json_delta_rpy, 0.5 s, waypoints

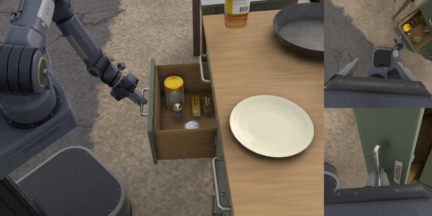R 427 -147 625, 33 -57 -75, 54 -54 65, 12. L 401 158 1176, 0 0 -100, 0 -100 0, 110. Camera -52 -856 1486, 43 53 -73, 71 -70 -9

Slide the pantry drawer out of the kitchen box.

{"right": {"position": {"x": -71.2, "y": 72.3, "z": -0.4}, "rotation": {"roll": 0.4, "pitch": 0.1, "yaw": -0.2}, "grip": 0.00}, "left": {"position": {"x": -0.1, "y": 0.3, "z": 0.0}, "rotation": {"roll": 0.0, "pitch": -0.1, "yaw": 0.0}}}
